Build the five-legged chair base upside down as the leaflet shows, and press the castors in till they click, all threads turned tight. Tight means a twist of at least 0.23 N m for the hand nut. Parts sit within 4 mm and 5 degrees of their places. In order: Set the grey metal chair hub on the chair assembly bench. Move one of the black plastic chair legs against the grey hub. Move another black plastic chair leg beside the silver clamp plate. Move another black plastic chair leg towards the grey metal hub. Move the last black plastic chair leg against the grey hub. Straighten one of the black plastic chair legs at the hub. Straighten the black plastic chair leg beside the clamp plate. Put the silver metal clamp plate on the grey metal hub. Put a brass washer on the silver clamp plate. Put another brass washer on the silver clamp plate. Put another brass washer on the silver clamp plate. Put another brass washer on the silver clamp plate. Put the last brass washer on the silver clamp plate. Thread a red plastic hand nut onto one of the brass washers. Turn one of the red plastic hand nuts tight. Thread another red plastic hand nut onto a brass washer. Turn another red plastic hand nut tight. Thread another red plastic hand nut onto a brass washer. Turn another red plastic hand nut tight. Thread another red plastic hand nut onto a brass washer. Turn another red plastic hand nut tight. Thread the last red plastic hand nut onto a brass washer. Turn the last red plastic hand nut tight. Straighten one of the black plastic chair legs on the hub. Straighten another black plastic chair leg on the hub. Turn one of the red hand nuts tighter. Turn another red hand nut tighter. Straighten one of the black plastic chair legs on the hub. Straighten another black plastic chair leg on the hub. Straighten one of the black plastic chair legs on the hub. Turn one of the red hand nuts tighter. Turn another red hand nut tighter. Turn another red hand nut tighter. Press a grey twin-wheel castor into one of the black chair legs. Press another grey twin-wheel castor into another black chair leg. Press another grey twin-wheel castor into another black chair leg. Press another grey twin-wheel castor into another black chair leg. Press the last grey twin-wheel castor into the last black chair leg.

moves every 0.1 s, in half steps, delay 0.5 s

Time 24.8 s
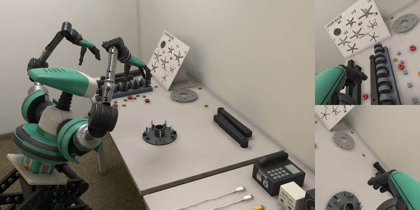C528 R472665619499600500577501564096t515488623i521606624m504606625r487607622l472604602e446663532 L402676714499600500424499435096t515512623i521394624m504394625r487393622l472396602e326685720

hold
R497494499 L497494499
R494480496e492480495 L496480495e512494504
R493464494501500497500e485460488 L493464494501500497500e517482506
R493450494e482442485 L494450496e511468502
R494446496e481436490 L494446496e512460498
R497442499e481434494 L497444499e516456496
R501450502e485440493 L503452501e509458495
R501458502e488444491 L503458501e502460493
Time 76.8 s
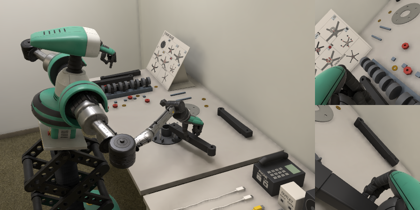C528 R533724589500600498579501562026t515527624i524567625m507567625r489543556l478542551e465683506 L425697747500600500401500489000t521456580i518452624m506457574r490460566l477461560e325655711

R500518504
R500508504t504529489
R496504500499502498500
R492502496499504498500
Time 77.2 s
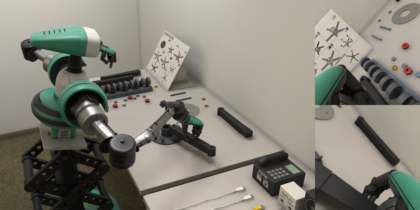C528 R533726589500600497579502562026t515527624i524567625m507567625r489543556l478542551e465683506 L425697747500600500401500489000t521456580i518452624m506457574r490460566l477461560e325655711

R492502496
R496500500500498500500
R501502504500496500500
R504504505501494502500
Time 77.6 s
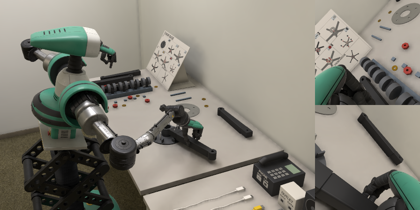C528 R534731589502600495578501563026t515527624i524567625m506568625r489543556l478542551e465685507 L425697747500600500401500489000t521456580i518452624m506457574r490460566l477461560e325655711

R501512504501498502500
R497518499503502503500
R497520497503502503500
R497516499503500503500
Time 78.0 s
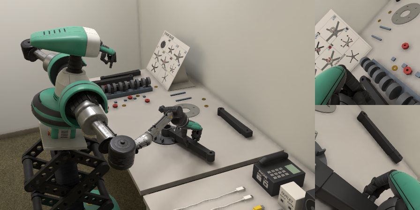C528 R533732588503600495579501562026t515527624i524567625m506567625r489543556l478542551e464684506 L425697747500600500401500489000t521456580i518452624m506457574r490460566l477461560e325655711

R497518499t505531488
hold
hold
R496510500t505532488i498483495m499485494
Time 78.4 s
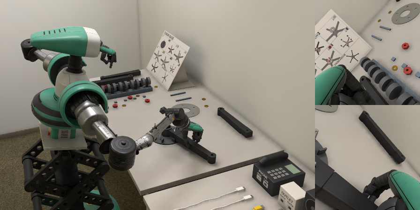C528 R534734589502600496578501563026t515527624i524567625m506567625r489543556l478542551e464685506 L425697747500600500401500489000t521456580i518452624m506457574r490460566l477461560e325655711

R496504500
R498500501499500503500
R498494501
hold
hold
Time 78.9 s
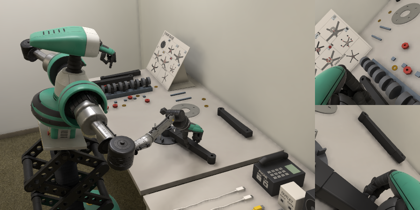C528 R534734589501600498578500562026t515527624i524567625m506567625r489543556l478542551e464685506 L424697747500600500401500489000t521456580i518452624m506457574r490460566l477461560e325655711

R498496501t504530488i497484495m499486494
hold
hold
R499494503494500496500
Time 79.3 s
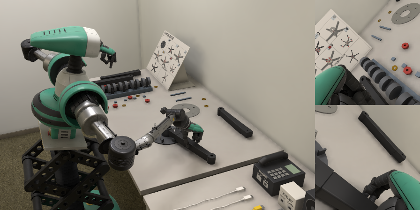C528 R533734589500600498578501562026t515527624i524567625m506567625r489543556l478542551e464685506 L425697747500600500401500489000t521456580i518452624m506457574r490460566l477461560e325655711

R498492505489498493500t504531488i499483495m500485494
R501496508492498495500
R503502508495498498500
R496504500497504499500
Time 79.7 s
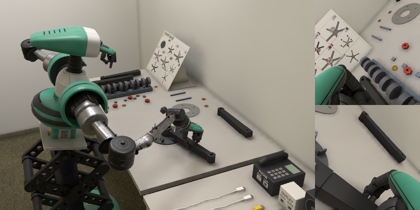C528 R533733589500600498578502562026t515527624i523568625m505567625r489543556l478542551e464685506 L425697747500600500401500489000t521456580i518452624m506457574r490460566l477461560e325655711

R487502494499508498500
R487500494t504530489m500486494
R493500498500496500500
R502502506501492502500
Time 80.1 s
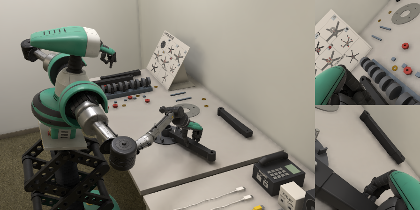C528 R534733589503600493578502563026t515527624i524568625m506567625r489543556l478542551e465686507 L425697747500600500401500489000t521456580i518452624m506457574r490460566l477461560e325655711

R508506510501490502500t503529489i498484495
R504514505503496503500
R496520500503502503500
R495518498503504503500
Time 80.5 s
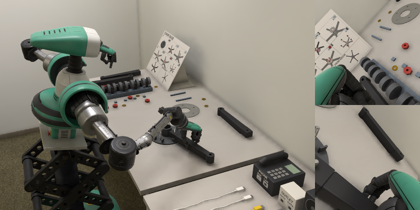C528 R533734588504600492580502561026t515527624i524568625m506568625r489543556l478542551e465685506 L425697747500600500401500489000t521456580i518452624m506457574r490460566l477461560e325655711

R497516499503500503500
R497516499
R497516499t504531488i498484495
Rt504532488i498483495m499486495
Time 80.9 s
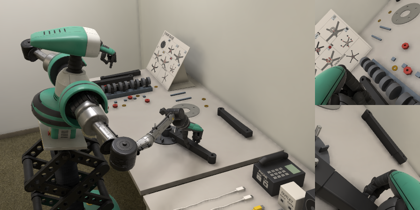C528 R534735589503600493577502564026t515527624i524567625m506568625r489543556l478542551e465687507 L425697747500600500401500489000t521456580i518452624m506457574r490460566l477461560e325655711

Rt504533487m499485494
hold
hold
R497518499t502517496i499491498m500492498
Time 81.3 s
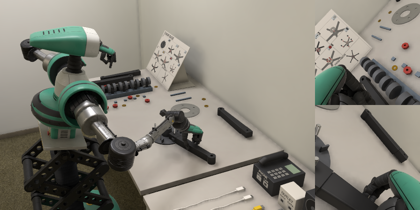C528 R533737589502600496578501563026t515527624i524567625m506567625r489543556l478542551e464686506 L424697747500600500401500489000t521456580i518452624m506457574r490460566l477461560e325655711

Rt501500500i500499500m500499500
Rt500499500i500501500m500501500
Rt500499500i500502500m500502500
Rt500499500i500502500m500502500
Rt500498500i500502500m500502500
Rt500491500i500508500m500508500r500500503l500499503
Rt500490500i499510500m500510500r500499503
Rt500493500i499507500m500507500r500498507l501498506
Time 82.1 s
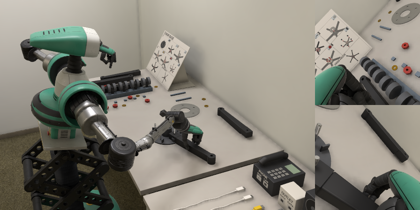C528 R533738589501600496577502563029t515524624i524569625m506568625r489543556l478542551e465687507 L424697747500600500401500489000t521456580i518452624m506457574r490460566l477461560e325655711

Rr500499504l501499503
Rr500500504l500500503
Rr500500502l500500502
Rr500500502
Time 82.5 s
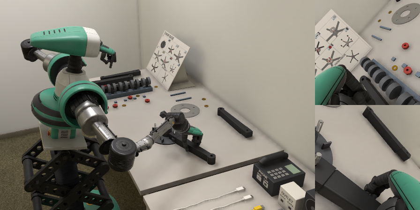C528 R533739589501600495577502563037t515521624i524573626m506572625r490542556l478541552e464687507 L425697747500600500401500489000t521456580i518452624m506457574r490460566l477461560e325655711

Rr500500502l501500501
Rl501500501
hold
Rr500499501
Rl500499501
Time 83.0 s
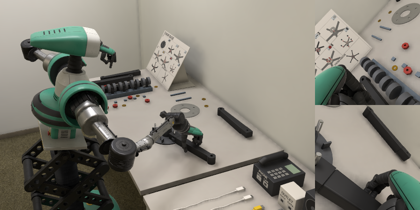C528 R533739589501600495577502563051t515514624i523579625m506579625r490541564l478540558e464687507 L425697747500600500401500489000t521456580i518452624m506457574r490460566l477461560e325655711

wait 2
R498490501
R498472501
R499454498
R499440498501502502500
R499430498503502503500
R501422497505500502500e506476500
R501428497
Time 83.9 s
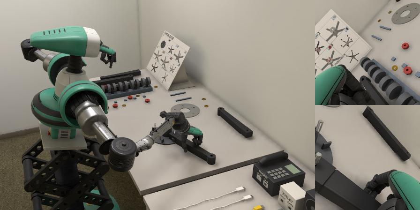C528 R533738589501600495577502563051t515514624i523579625m506579625r490540566l478539560e464687507 L425697747500600500401500489000t521456580i518452624m506457574r490460566l477461560e325655711

R500444500503500501500
R498466501
R500484500
hold
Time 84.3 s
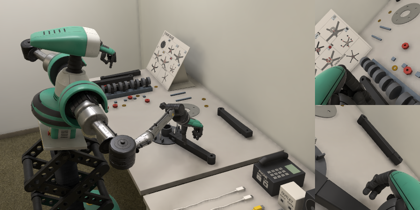C528 R533726589500600497578502563051t515514624i523579625m506579625r490540566l478539560e465684506 L425697747500600500401500489000t521456580i518452624m506457574r490460566l477461560e325655711

hold
hold
Lt500500502i499497501m500500501
Lt499501516i499483504m499499512
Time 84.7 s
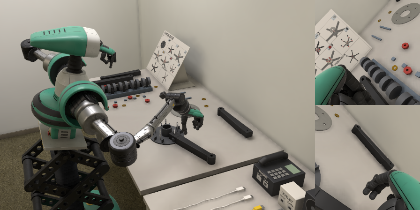C528 R533714589499600499578501563051t515514624i523579625m506579625r490540566l478539560e466681506 L425697747500600500401500489000t521456580i518452624m506457574r490460566l477461560e325655711

Lt497518538i500462504m498487534
Lt495546540i503457501m499456546l501500499
Lt496551524i505467497m501443535
Li506483497m502452514
Lt499517498i504487497m502480501l501500500
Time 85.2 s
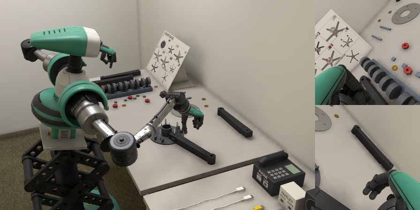C528 R533714589499600499578501563051t515514624i523579625m506579625r490540566l478539560e466681506 L425697747500600500401500489000t521456582i517450625m506457575r490460566l477461560e325655711

Lm500492499
Lm500497500
hold
R495496487 L502502510500490500500t500495501i501505500m500508500
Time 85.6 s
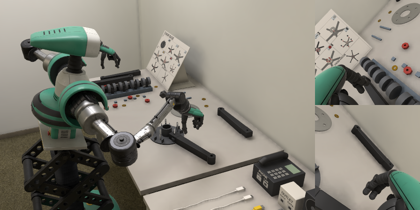C528 R533714589499600499578501563051t515514624i523579625m506579625r490540566l478539560e466681506 L425697747500600500401500489068t516495625i519407628m505418624r490460566l478461559e325655711

R486490469 L504510528500474500500t500489501i501511500m500512500
R474484448 L507516549500456500500t500485501i500509500m500512500
R466478430 L509522565499440498500t500487500i500506498m500512500
R460476419 L512524574499430498500t500488500i500507499m500512500
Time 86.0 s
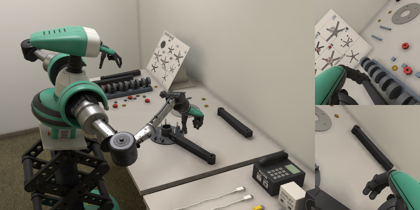C528 R533714589499600499578501563051t515514624i523579625m506579625r490540566l478539560e466681506 L425697747500600500401500489096t515512623i523397625m506394625r490460566l479461559e325655711

R457474413501502502500e397380476 L511526577500426500500t500489500i500511500m500512500
R459474413 L514528578502426499500t500495500i500506500m500505500
R461472410501502502500 L514528578502426499500t500496500i500505500m500504500
R461472410 L514526578502426499500i500502500e552520553
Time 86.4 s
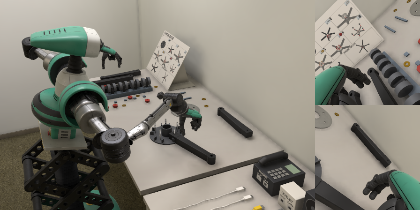C528 R530712583499600499578501563051t515514624i523579625m506579625r490540566l478539560e460674501 L426699753500600500404500472080t515501624i524408626m506405625r490460566l479461559e327653712

R461472410500502500500 L512528579502426499500t501486499i499507500m500508499r500500498l500500498
R461474412498502501500 L512528579502424499500t500499500i500501500m500501500r500499500l501500500
R463476416499502503500 L512530579503424501500i501500500m500498500r500500501l500500501
R469478426 L514528578503426501500i501499500r500500501l500500501
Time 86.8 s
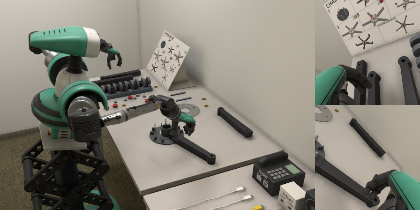C528 R521706563500600500579500561051t515514624i523579625m506579625r490540566l478539560e439649496 L429706771500600499435499424055t515488624i524417625m506419625r490460566l479461559e334647718

R476482445 L513528576501428502500
R485490465 L511526564501436502500
R493496486 L506522547501452502500
L504514528503470501500
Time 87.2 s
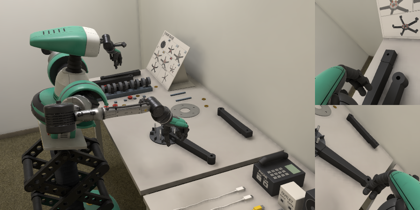C528 R512700544501600500580500560051t515514624i523579625m506579625r490540566l478539560e419642496 L431711787501600499484499401044t515481624i523421625m506423625r490460565l479461559e346653729

L502504512503486501500
R500500500500502500500
hold
R500500500500500500500 L500500500500500500500
